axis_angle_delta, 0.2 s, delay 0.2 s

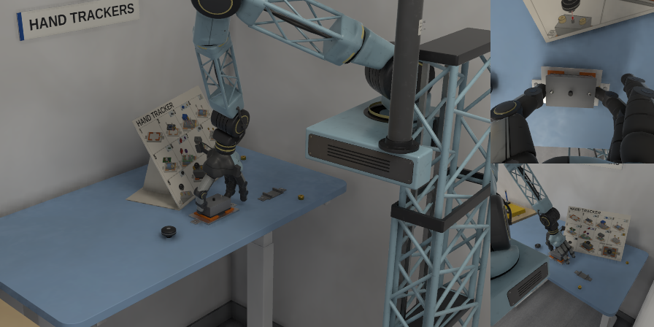R 547 149 894, 23 -1 -97, -3 -100 0, 83, tips 0 -57 176, 30 96 176, 0 49 178, -30 94 177. Base. Camera -758 1565 1791, 60 -71 -38, -77 -64 0

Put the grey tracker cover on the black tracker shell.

position: 0.0 0.0 0.0; gripper: 8.3; thumb: 0.0 -0.1 0.0; index: 0.0 0.0 0.0; middle: 0.0 0.1 0.0; ring: 0.0 0.0 0.0
base: 0.0 0.0 0.0
